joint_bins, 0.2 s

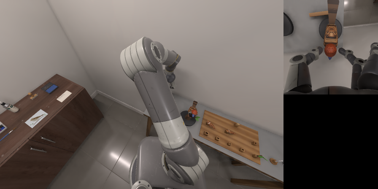R joints -46 44 -57 109 -118 -57 104, 596 9 1026, 8 -3 -100, 55 84 2, 51, tips 0 -38 176, 30 121 160, 0 36 178, -30 122 159. Torso joints 861. Base. Camera 13 162 1720, 57 4 -82, 7 -100 0

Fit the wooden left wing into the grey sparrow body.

123 122 122 128 123 122 134 75 128 131 128 128 129 127 128 124 128 128 129 127 128 128 128 128
